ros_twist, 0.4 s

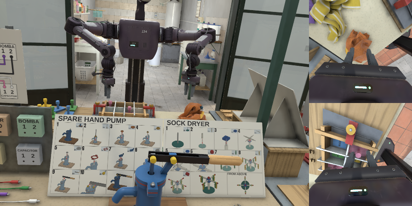R 427 -191 139, 0 -1 -100, -92 -39 0, 36. L 485 324 194, 0 0 -100, -77 -64 0, 38. Base. Camera 1979 -73 664, -93 11 -34, 9 99 8

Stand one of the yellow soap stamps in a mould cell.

right_twist: {linear: {x: -0.026, y: -0.253, z: 0.009}, angular: {x: 0.01, y: -0.01, z: -1.40}}
right_gripper: {position: 0.039}
left_twist: {linear: {x: -0.001, y: -0.004, z: 0.001}, angular: {x: 0.00, y: 0.00, z: 0.00}}
left_gripper: {position: 0.038}
cmd_vel: {linear: {x: 0.000, y: 0.000}, angular: {z: 0.000}}
